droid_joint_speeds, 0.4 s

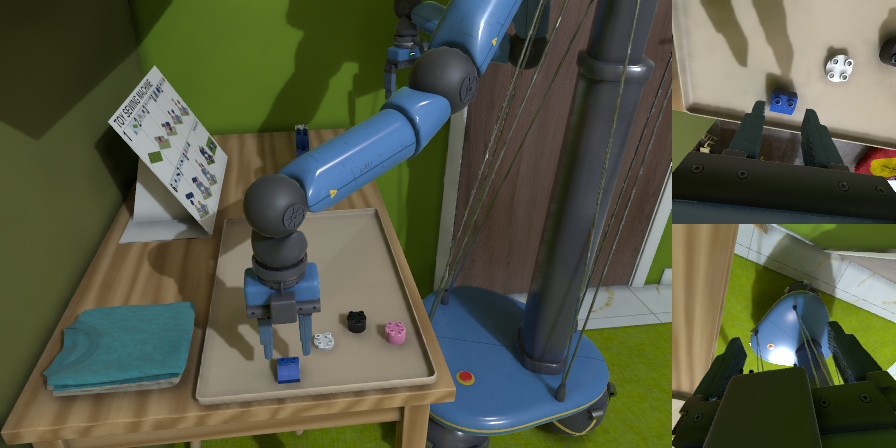R joints 12 -15 127 0 -112 27, 326 -266 158, 0 1 -100, -63 -78 0, 94. L joints 55 32 49 0 -81 55, 386 654 61, 0 0 -100, -94 -34 0, 41. Torso joints 748. Base. Camera 194 1153 574, 20 -84 -51, -98 -22 -2

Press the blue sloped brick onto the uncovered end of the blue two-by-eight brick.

[0.00, 0.00, 0.00, 0.00, 0.00, 0.00, 0.00, 0.01, 0.19, -0.58, 0.00, 0.40, -0.05, 0.56, 0.000, 0.000, 0.000, 0.000]
